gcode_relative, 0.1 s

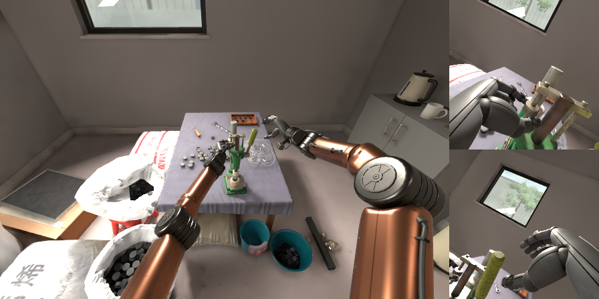R 734 -187 462, 55 53 -64, 72 9 69, 50, tips 12 8 105, 18 71 105, 3 71 105, -10 72 102. L 824 -50 325, 61 -76 -24, -78 -63 0, 12, tips 13 -22 104, 14 -58 105, 5 -37 56, -8 -34 50. Camera 68 -2 881, 79 -2 -62, -2 -100 0

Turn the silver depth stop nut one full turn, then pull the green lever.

T1 G91 G1 X-0.5 Y0.2 Z-0.1 A0.0 B0.0 C0.0 S50.7
T2 G91 G1 X-1.1 Y1.6 Z1.3 A0.0 B-0.1 C4.5 S12.5
T2 M100 (thumb) 0.0 -2.6 -0.5
T2 M100 (middle) 0.0 0.0 2.8
T2 M100 (ring) 0.0 0.0 3.2
